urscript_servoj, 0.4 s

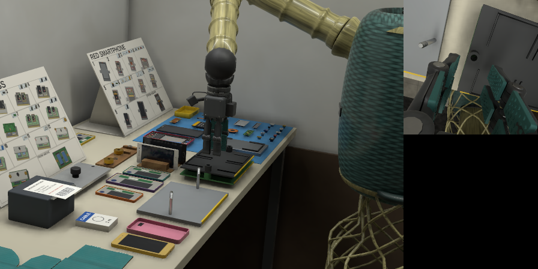R joints 114 17 67 120 104 66 -73, 534 102 914, -1 0 -100, -21 -98 0, 40. Torso joints 595. Base. Camera 372 1862 1494, 11 -95 -30, -99 -13 7
servoj([1.9853, 0.2963, 1.1690, 2.0872, 1.8132, 1.1488, -1.2715])
rq_move(163)
set_torso([0.595])
set_base([0.000, 0.000, 0.0000])

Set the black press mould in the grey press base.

servoj([1.9576, 0.2901, 1.1362, 2.0760, 1.7670, 1.1225, -1.2642])
rq_move(190)
